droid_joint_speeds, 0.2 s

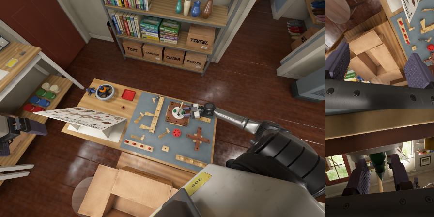R joints -21 46 -14 93 133 -39 68, 342 -323 75, 54 77 -34, -82 57 -2, 38. L joints 104 57 -91 111 101 -98 55, 475 287 502, 0 0 -100, 0 -100 0, 94. Torso joints 670. Base. Head -35 68. Camera 207 -32 834, 31 -22 -93, -57 -82 0

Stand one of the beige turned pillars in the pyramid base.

[-0.25, 0.21, 0.18, 0.08, 0.09, -0.29, -0.10, 0.59, 0.00, 0.00, 0.00, -0.01, 0.00, 0.00, -0.01, 0.00, 0.000, 0.000, 0.000, 0.00, 0.00, 0.00]
